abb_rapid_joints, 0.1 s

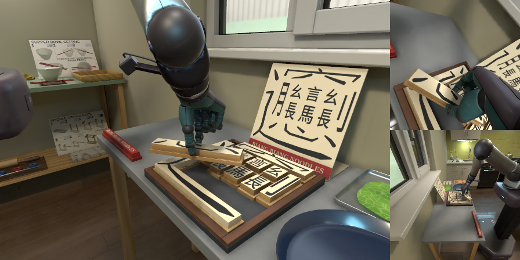R joints -13 62 -60 122 -73 -79 38, 417 -125 88, 0 0 -100, 84 54 0, 15, tips 15 26 125, 16 66 126, 7 45 63, -10 43 56, -22 41 51. Torso joints 677. Base. Camera 146 -486 288, 56 75 -35, 80 -60 -1
MoveAbsJ [-13.1,62.5,-59.6,121.9,-73.4,-78.8,37.8], vmax, fine, tool0;
g_MoveTo 14.7;
Set_thumb [15.0,26.0,124.5];
Set_index [15.6,66.4,125.6];
Set_middle [6.8,45.0,62.9];
Set_ring [-10.1,43.0,55.8];
Set_little [-21.8,41.5,51.2];
Set_torso [677.5];
Set_base [0.0,0.0,0.0];

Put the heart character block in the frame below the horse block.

MoveAbsJ [-9.9,63.6,-58.7,123.7,-62.1,-70.8,48.9], vmax, fine, tool0;
g_MoveTo 0.0;
Set_thumb [16.4,44.3,119.5];
Set_index [18.2,48.1,120.5];
Set_middle [6.8,45.0,62.8];
Set_ring [-10.3,43.3,55.5];
Set_little [-21.4,41.5,51.2];
